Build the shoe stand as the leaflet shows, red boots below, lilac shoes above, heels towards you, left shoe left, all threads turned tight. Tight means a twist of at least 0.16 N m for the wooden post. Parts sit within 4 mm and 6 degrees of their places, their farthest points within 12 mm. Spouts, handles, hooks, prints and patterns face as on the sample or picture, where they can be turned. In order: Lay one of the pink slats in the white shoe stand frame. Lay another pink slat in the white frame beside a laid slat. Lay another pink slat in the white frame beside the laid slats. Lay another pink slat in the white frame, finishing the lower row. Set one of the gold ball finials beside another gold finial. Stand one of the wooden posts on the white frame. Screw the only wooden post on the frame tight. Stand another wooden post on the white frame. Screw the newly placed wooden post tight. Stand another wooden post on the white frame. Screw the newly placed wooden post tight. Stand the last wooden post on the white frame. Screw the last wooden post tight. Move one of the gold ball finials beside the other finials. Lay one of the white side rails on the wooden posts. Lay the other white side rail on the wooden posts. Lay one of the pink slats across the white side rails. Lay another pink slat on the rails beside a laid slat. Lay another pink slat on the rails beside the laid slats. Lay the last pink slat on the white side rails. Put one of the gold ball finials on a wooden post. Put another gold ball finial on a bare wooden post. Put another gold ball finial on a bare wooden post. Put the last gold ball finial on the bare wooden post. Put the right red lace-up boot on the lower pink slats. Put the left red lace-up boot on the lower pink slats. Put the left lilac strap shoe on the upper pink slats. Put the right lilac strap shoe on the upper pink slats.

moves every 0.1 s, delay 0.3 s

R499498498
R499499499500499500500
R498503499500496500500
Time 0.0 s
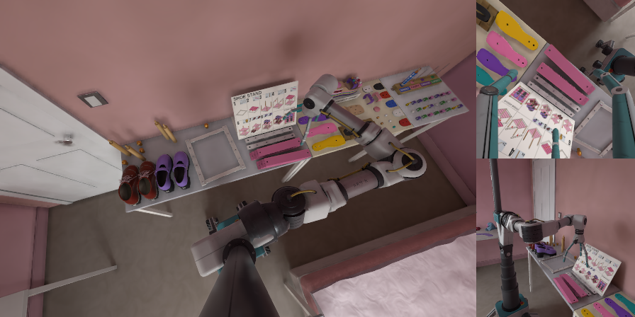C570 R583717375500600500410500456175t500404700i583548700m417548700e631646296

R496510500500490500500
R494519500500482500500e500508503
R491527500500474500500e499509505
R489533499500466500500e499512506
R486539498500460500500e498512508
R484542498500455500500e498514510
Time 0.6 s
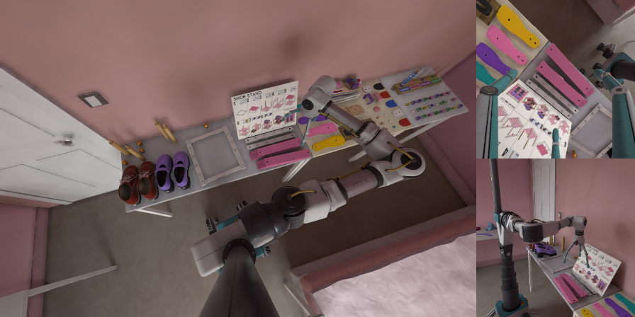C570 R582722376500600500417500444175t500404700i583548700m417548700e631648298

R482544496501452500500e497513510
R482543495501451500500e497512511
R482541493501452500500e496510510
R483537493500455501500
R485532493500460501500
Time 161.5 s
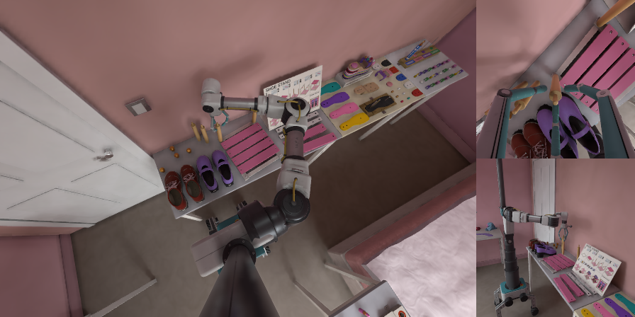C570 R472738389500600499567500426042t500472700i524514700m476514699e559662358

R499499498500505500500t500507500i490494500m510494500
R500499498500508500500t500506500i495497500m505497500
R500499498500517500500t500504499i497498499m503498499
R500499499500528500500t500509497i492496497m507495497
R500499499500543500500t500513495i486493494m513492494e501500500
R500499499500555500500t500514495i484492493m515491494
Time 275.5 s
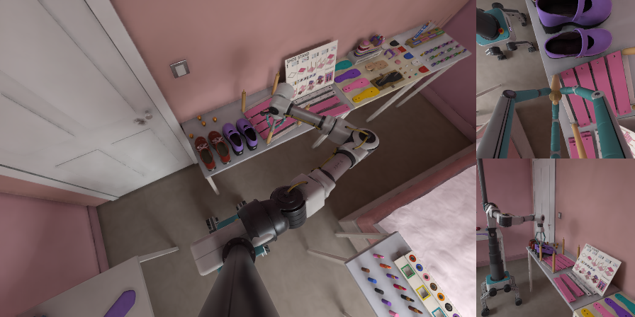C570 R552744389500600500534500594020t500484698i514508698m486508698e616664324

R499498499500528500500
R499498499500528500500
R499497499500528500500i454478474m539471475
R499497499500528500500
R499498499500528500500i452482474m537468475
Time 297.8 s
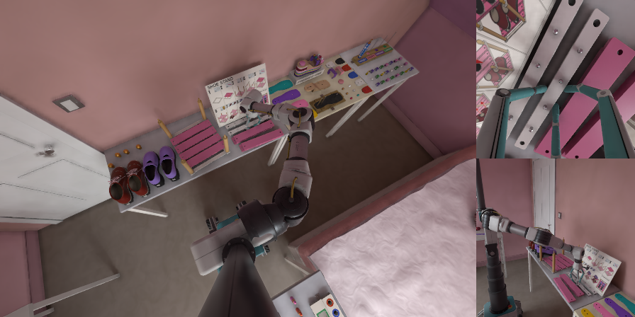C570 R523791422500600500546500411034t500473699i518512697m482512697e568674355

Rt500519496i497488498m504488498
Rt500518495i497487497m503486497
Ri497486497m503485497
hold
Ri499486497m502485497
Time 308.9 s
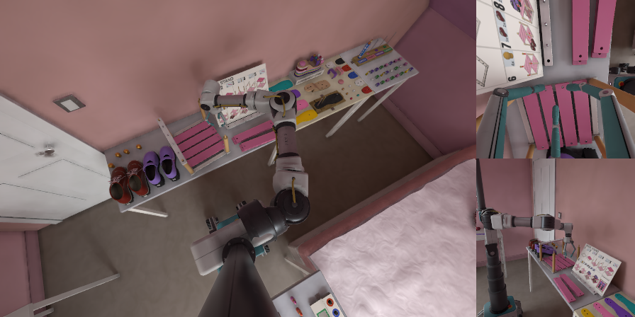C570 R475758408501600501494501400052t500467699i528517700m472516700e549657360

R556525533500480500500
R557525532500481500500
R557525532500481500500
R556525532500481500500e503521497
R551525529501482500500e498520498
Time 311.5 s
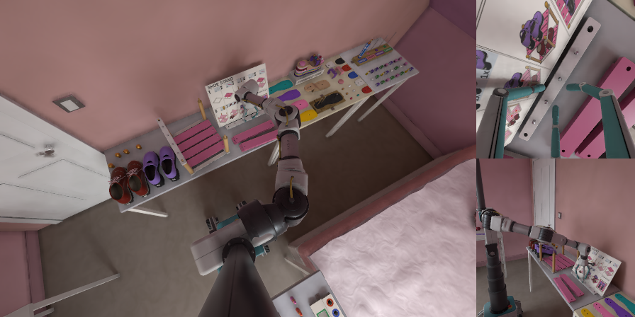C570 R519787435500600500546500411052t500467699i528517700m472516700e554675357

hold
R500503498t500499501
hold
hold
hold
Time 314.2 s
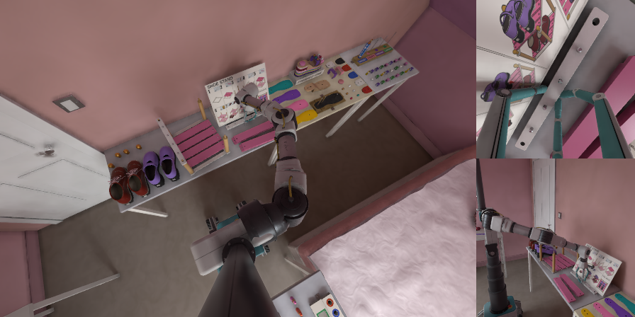C570 R519791434500600500546500411023t500474699i508511696m492511696e552678357

R474458469500519500500
R468453464500522500500
R465449462500524500500
R463448462499524500500e510471500
R461448464499525500500i495487496m506487496
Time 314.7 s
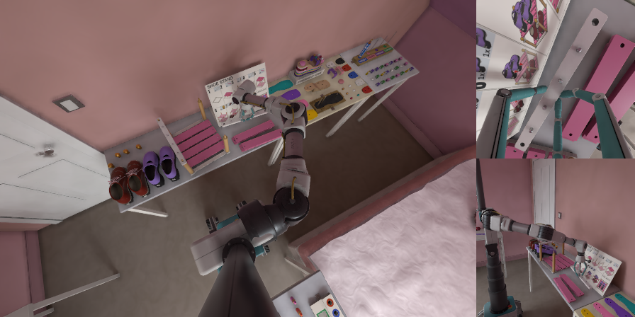C570 R511777426500600500528500404023t500474699i508511696m492511696e562666357

R460449467499525500500
R460450469500525500500
R460451472500525500500
R460451475500525500500
R459452478499525500500e480477503
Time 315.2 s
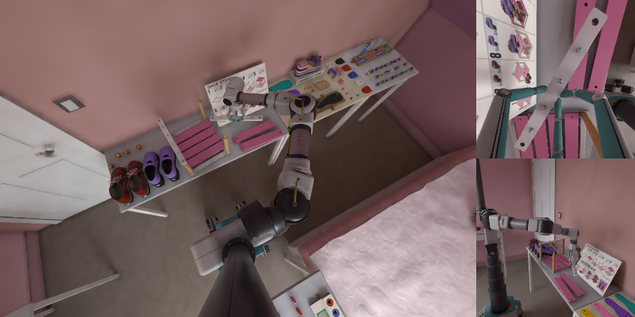C570 R495757412500600500494500400023t500473699i508511696m492511696e565655358

R459453480499525500500m506486496e475476504
R457453483499524500500
R457454486500524500500
R456455488500524500500i496487497
R454456489500523500500
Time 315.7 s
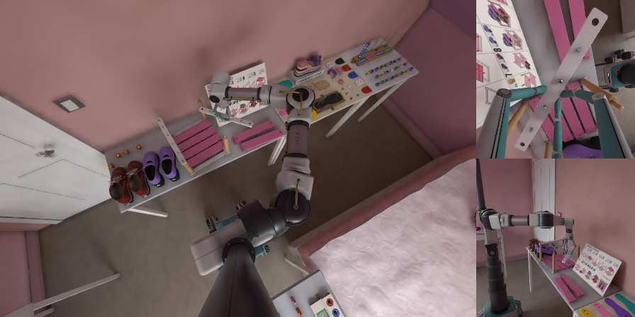C570 R479738404500600500460500409023t500473699i508511696m492511696e557646359

R455462490500523500500e462483500
R459472491500523500500m505486497e465487499
R469487493500523500500e472492499
R479504495500523500500
R488516496500518500500
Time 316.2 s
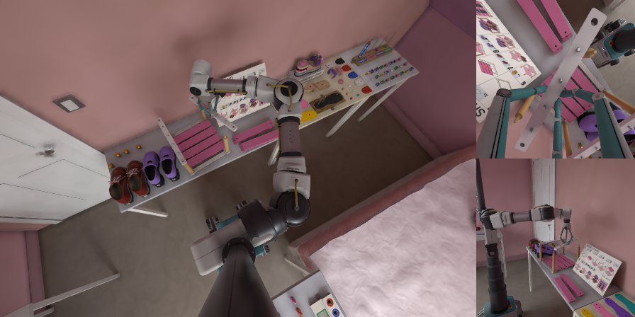C570 R461721400500600500432500427023t500473699i509510696m492511696e543638359

R495522498500511500500
R498520498t500519495i497487497m504486496
R499514498
R500508498
R500504498
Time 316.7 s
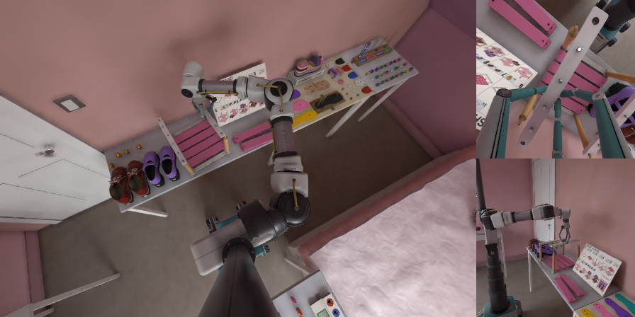C570 R456727399500600500417500444023t500473699i509510696m492510697e538640359

hold
hold
hold
R504500502501501500500
R508502506502502499500i498487497m503485496
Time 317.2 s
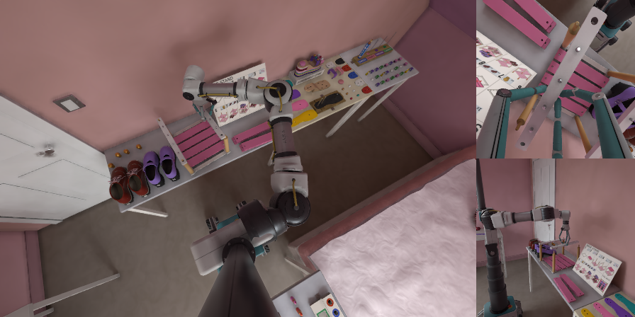C570 R456729399500600500417500444023t500473699i509510696m492510697e538642360

R512504509502502498500
R512505509502502497500
R509505507
R506505505
R503504502
R501505500e498501500
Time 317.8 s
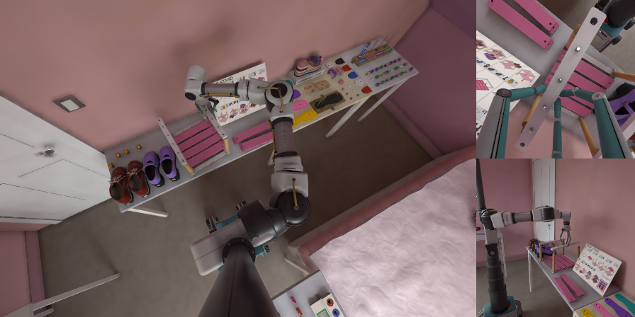C570 R460731402502600502416503446023t500472699i509509696m492510696e539643360

R500505499501500500500
R499505498
hold
R500501498t500520494m502485497
hold
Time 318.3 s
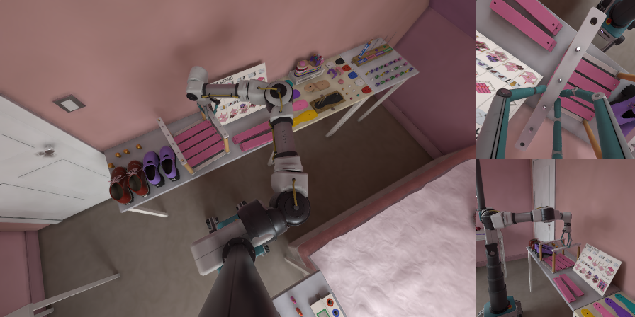C570 R461734404503600502416504447023t500472699i509509696m492510696e539643360

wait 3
Rt500521494i499488498
R500499498
hold
hold
R500503499
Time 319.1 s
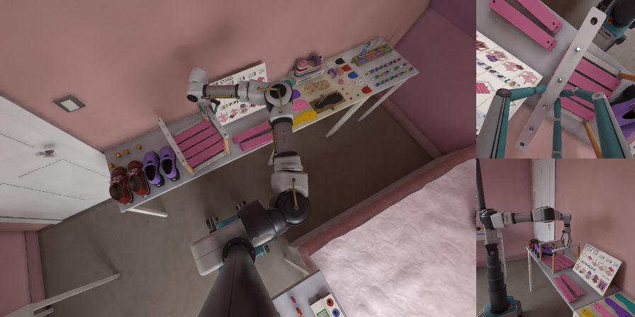C570 R461735404503600503416504446023t500472699i509509696m492509696e539643360

R500507499m501485497
R500510499
R499510499
R499510499
R499509498
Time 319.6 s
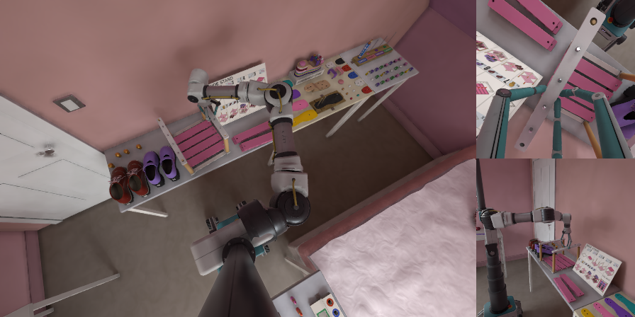C570 R461737404503600503416504446023t500472699i509509697m492510696e539645360

R500507498
R500503498
hold
hold
Rt500511497i500494499m501493498
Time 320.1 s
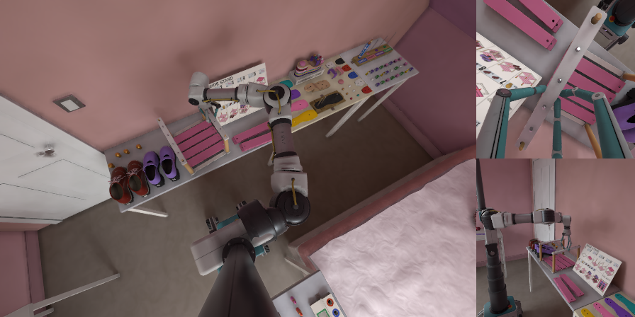C570 R461741404503600503416504446023t500472699i509509697m492509696e539646360

Rt500501500i500500501m500500501
R500499498t500499500i501500500m499500500
Rt500499500i502501500m498500500
Rt500498500i503500500m497500500
Rt500498500i503501500m497501500
Rt500493500i514505502m485506502
Rt500495500i515506502m482506502
Rt500498500i512504502m487504502
Rt500502500i505501501
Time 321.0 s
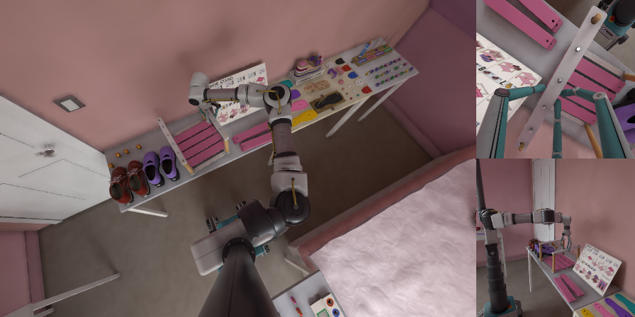C570 R461741404503600503416504446031t500468699i513511697m488512697e539647360

R499494499t500496500i508503501m493503501
R499485499t500490500i512506500m489505500
R499476498500498500500t500487500i513507500m487507500
R500469498500493500500t500492500
R504468498499487500500t500497500e507486498
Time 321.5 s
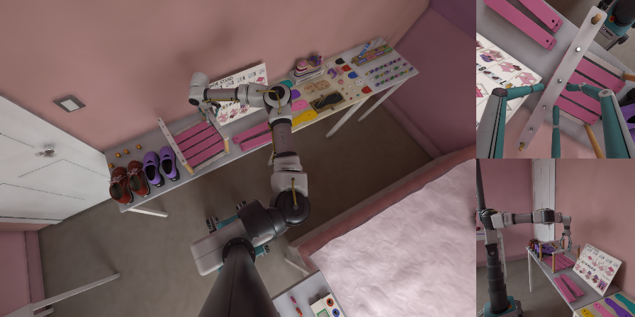C570 R461740404503600503416504446059t500462699i530518700m469518699e539646360

R511470499499482500500e510486499
R519477499499479500500
R528486500499478499500
R537497500499477499500
R546506501499477500500
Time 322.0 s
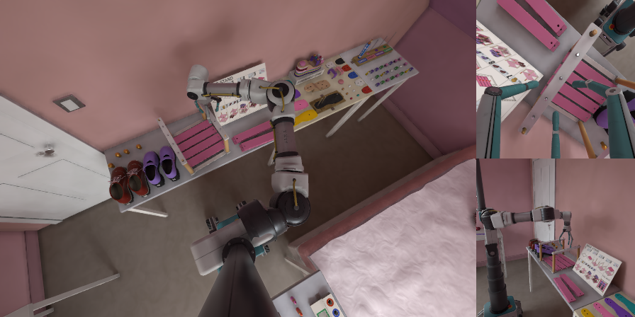C570 R462730403502600502422503437082t500452699i541524699m459524699e541641360

R553515502499477500500e547508495
R558522502499478500500
R560526501499478500500
R559528501499477500500
R559529501499476500500
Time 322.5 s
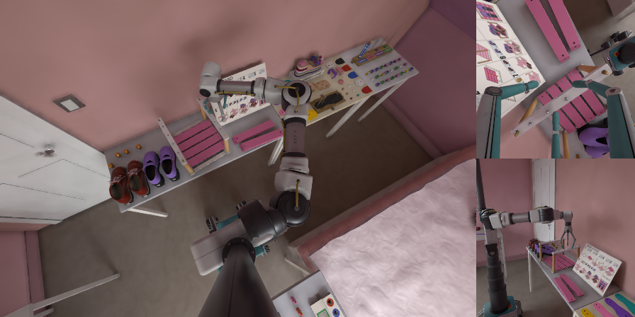C570 R480730405502600502449503414082t500452699i541524699m459524699e560642358

R559529501499476500500e543514486
R558530501499476500500
R557533501500477500500
R553536501500477500500
R549538500500477500500
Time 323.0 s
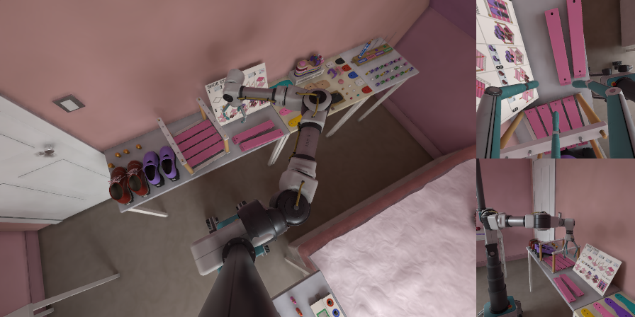C570 R501740406501600501477501403082t500452699i541524699m459524699e575647354

R542540501500476500500
R535543500500476500500e513514493
R526545500500476500500
R519547499500476500500
R512548499500479500500
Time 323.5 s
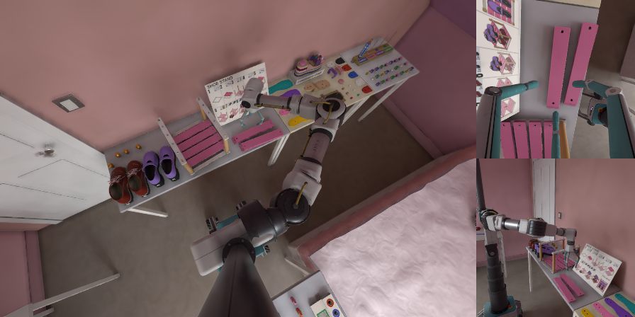C570 R524757407500600500513500401082t500452699i541524699m459524699e589654348

R506546499500483500500
R502539499500489500500
R500529498
R499517498
R500508498
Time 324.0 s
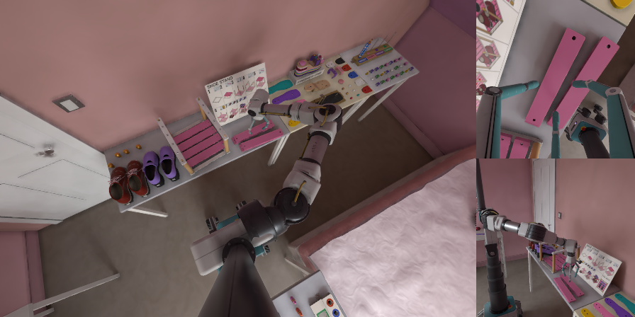C570 R530777407500600500542499409082t500452699i541524699m459524699e587662349

hold
hold
hold
hold
R499505499500499500500
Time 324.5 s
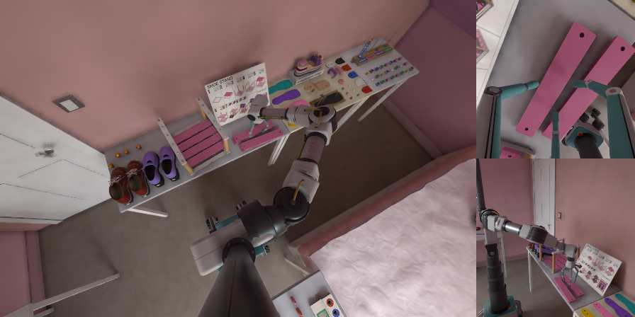C570 R531784407500600500545500411082t500452699i541524699m459524699e586664349

R498511500
R498515500500499501500
R498514500e492506503
R500509499
R500504498501500500500
hold
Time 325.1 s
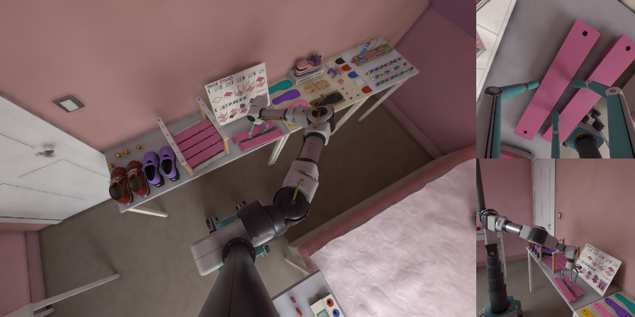C570 R530787407500600499546500411082t500452699i541524699m459524699e584666350

hold
hold
Rt500503500i498499500m502498500
Rt500508500i496498500m507496500
Rt500505500m509495500
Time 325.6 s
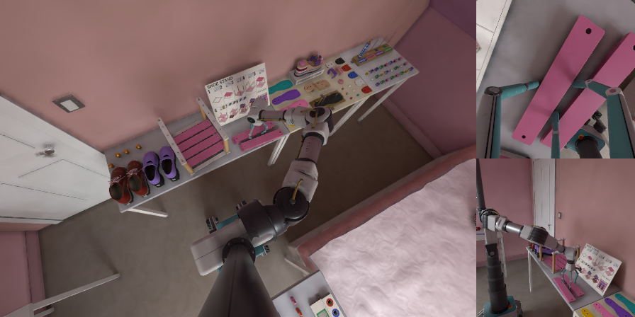C570 R530790407500600500546500411082t500452699i541524699m459524699e583666350

Rt500500501i496497500m504498500
Rt500498500i496497500m498500500
Ri496497500
Rt500504499m503497499
Rt500511498i490494498m513492498
Rt500517497i482489496m521488496
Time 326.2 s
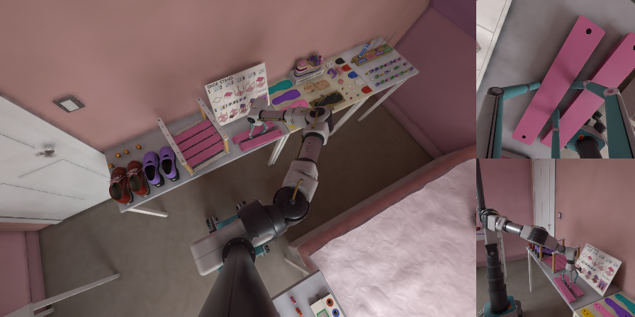C570 R530790407500600500546500411072t500455700i536521700m464521699e583666350

Rt500519497i480487495m519488496
Rt500522496i485486495m514486496
Rt500520497i493487497m507485497
Rt500516498i501488499m500487499
Rt500513498i505490500m496489500
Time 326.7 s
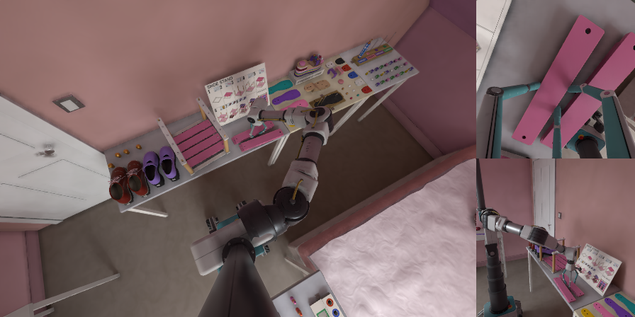C570 R530790407500600500546500411055t500457699i522519698m477519698e583666350

Rt500512499i507492501m495491501
Rt500512499m496492500
Rt500514498i504491500m497490499
R499495499
R500487499t500515498i503490499m498489499
R500475499t500517498i502489499m499489499
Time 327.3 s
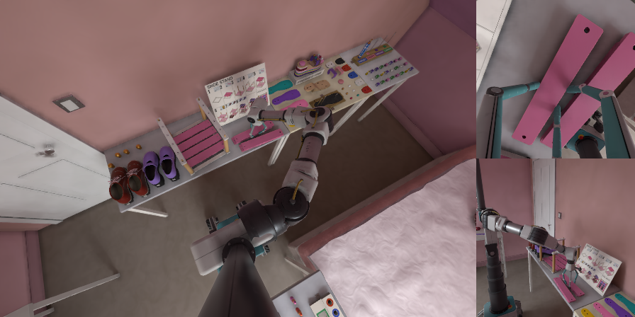C570 R530790407500600500546500411057t500456699i525518698m475518699e583666350

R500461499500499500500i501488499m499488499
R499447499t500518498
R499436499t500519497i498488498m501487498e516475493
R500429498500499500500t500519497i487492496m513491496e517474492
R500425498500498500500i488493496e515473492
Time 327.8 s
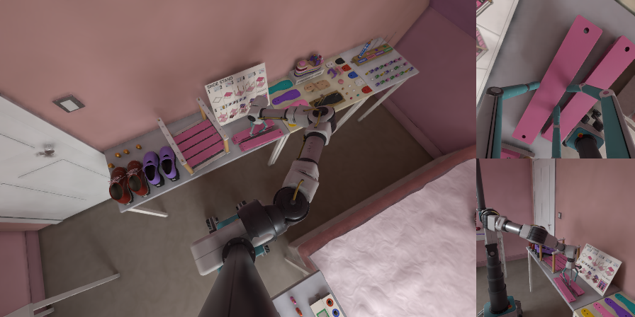C570 R530784407500600500546500411058t500455699i527517699m474517698e586664349

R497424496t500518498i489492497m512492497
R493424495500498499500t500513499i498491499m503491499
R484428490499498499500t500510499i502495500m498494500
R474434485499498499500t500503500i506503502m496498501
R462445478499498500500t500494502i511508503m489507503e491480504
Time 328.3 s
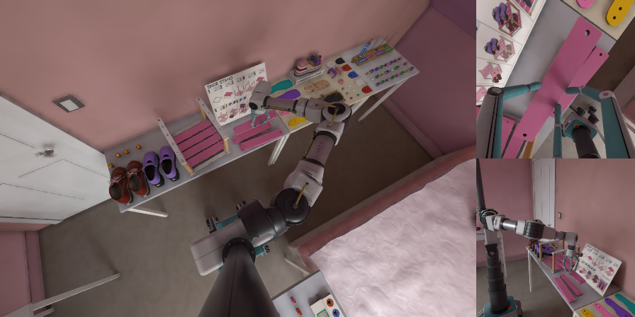C570 R530753407499600501548501412048t500461699i519513697m479520698e594651345

R453458473500498500500t500494501i510506502m489507502e484481508
R461474477e486487507
Rt500498500m497502500
hold
hold
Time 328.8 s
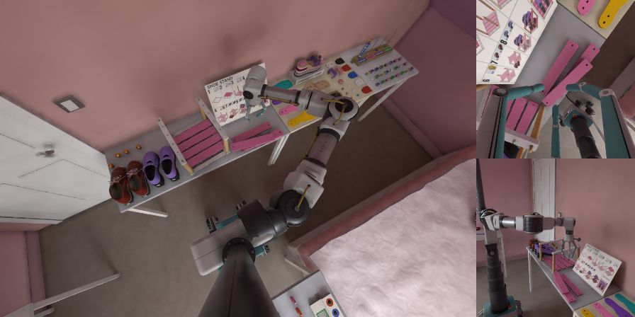C570 R517730400500600501550501414058t500464699i530518699m469518700e590644346

hold
R502508495500502500500t500496500i504502500m497502500
R505518492500503500500t500491500i509505500m492505500
R509533487500506500500t500490500i509505500m491505500
R512544483500507500500t500494500
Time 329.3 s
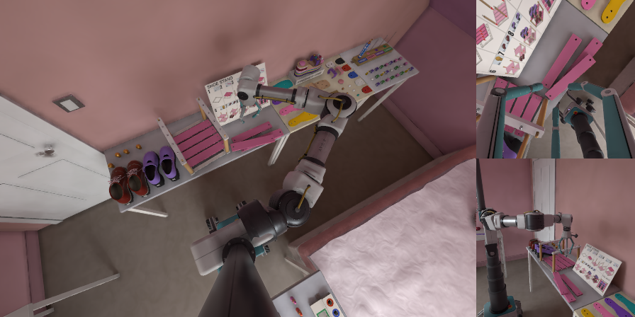C570 R514728398500600500551500414061t500462700i532518699m468519700e590643347

R514553479500509500500
R515557478500510500500e513521493
R515559477500511500500e512518493
R515560477500511500500
R515559478500510500500
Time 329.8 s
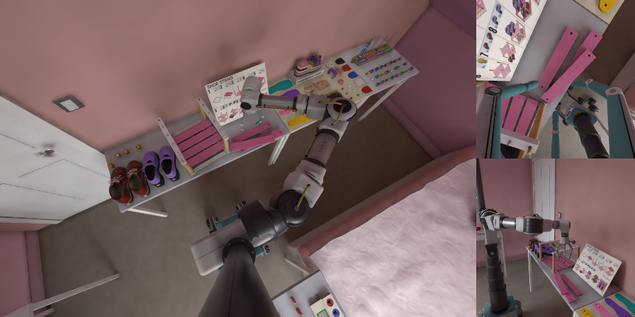C570 R518744393500600500542500409082t500452700i541524699m459524700e594650345

R515557479500509500500
R512551483500508500500
R508543487
R504532492501503500500
R502522495
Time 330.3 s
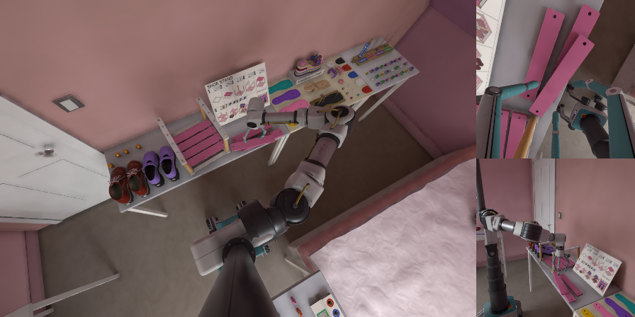C570 R524768384500600500529500404082t500452700i541524699m459524700e597658343

R500512497
hold
R499500499
hold
hold
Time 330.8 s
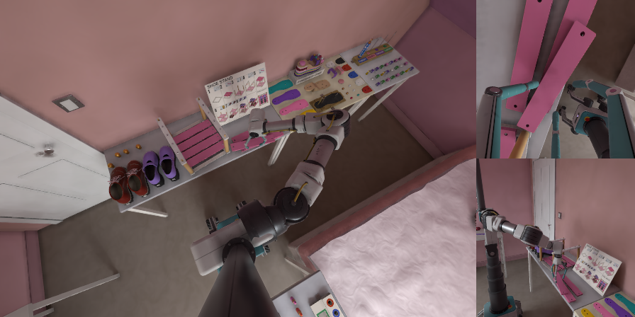C570 R526780382500600500525500403082t500452700i541524699m459524700e596662343

hold
R502503501
R503508503
R503512502
R502512501e495502503
R500511500500501501500
R499509499
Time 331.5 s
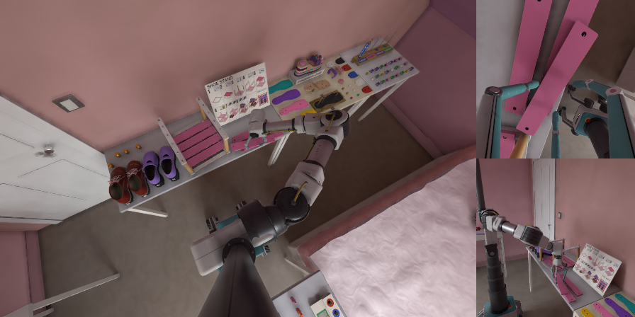C570 R527782383500600500525500403082t500452700i541524699m459524700e595662344

R500506498
R500503499500500500500
hold
hold
hold
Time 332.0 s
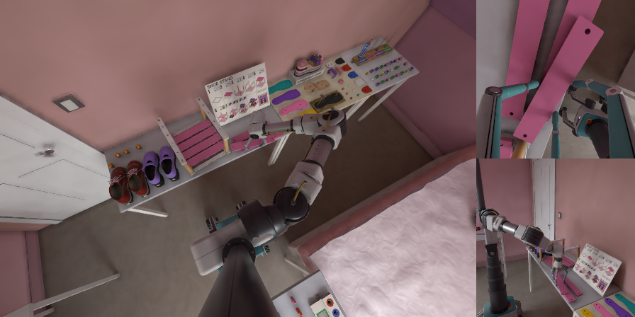C570 R527786383499600500524500403082t500452700i541524699m459524700e594664344

Rt500503500i498499500m502498500
Rt500508500i493496500m507496500
Rt500502500i497498500m503498500
Rt500507499i490494499m510495499
Rt500513498i484490497m516490497
Rt500518497i480488496m520488496
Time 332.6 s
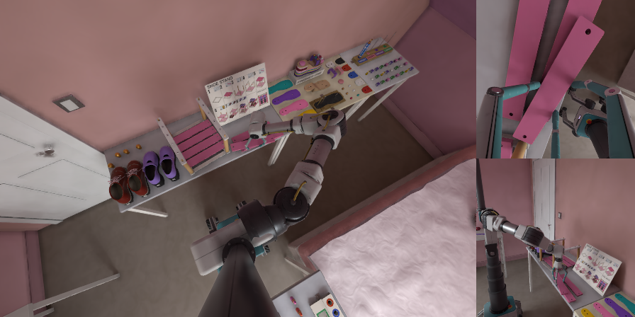C570 R527787383499600500525500403073t500457700i537522699m463522700e594664345

Rt500518497i487489497m513489497
Rt500524496i489486497m511486497
Rt500520497i494486498m505487498
Rt500517498i498486499m502487499
Rt500515498i501488499m498488499
Rt500514498i503489499m497490499
Rt500514498i503491499m497491499
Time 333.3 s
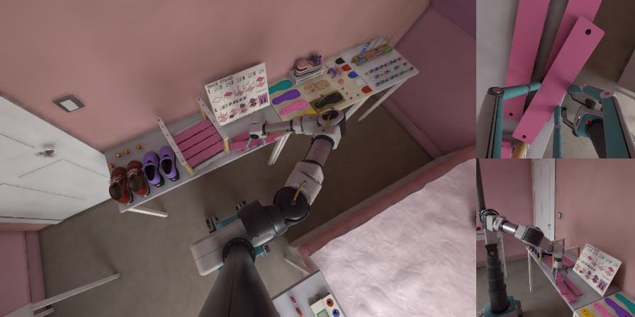C570 R527787383499600500525500403057t500458699i525519698m475519698e594664345

R500494498t500515498i502489499m498490499
R500487498t500519497i498486499m501487499
R500475497t500522496i496484498m503485498
R502462496m502484498
R503448494t500520497i499485498m500486499
R504437493t500519497i500487498m499488499
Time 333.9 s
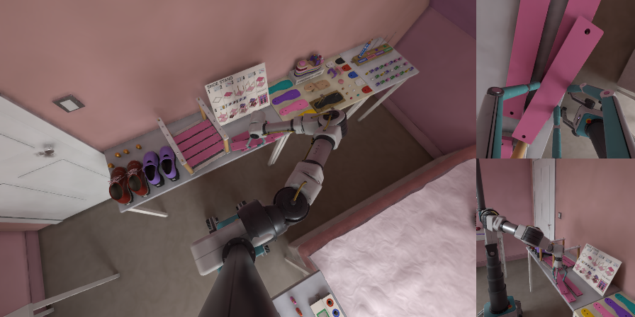C570 R527784383499600500525500403058t500457699i526518699m474518698e595663344

R504430492t500518497i501488499m499489499
R504426492i501489499e521479483
R503425491t500517498m499490499
R502425491
R493431490500499499500i501488499m499489499
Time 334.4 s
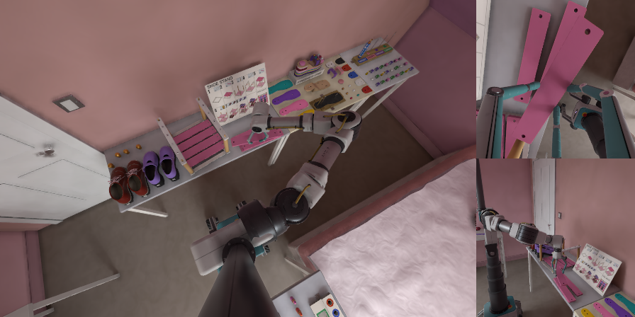C570 R528759381499600500524500403058t500456699i526518699m474518699e604656337

R480440488499497499500
R462454487499495499500e482481515
R446469486499493499500t500519497
R435480485500493499500
R429486485500492500500
